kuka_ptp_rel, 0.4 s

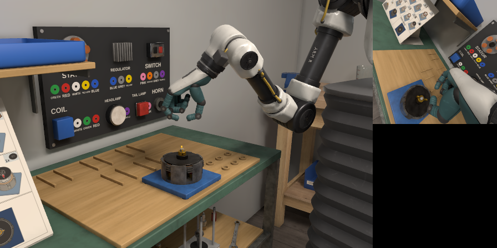R joints 10 10 122 -14 -102 35, 420 -335 176, 1 0 -100, 75 -66 1, 8, tips 18 31 107, 18 64 108, 6 43 75, -10 41 66, -21 39 60. Torso joints 437. Base. Camera 904 331 405, -57 -77 -27, -80 60 1

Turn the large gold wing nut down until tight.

PTP_REL {A1 -5.27, A2 9.98, A3 3.56, A4 17.20, A5 6.59, A6 -4.68}
GRIP(7.7)
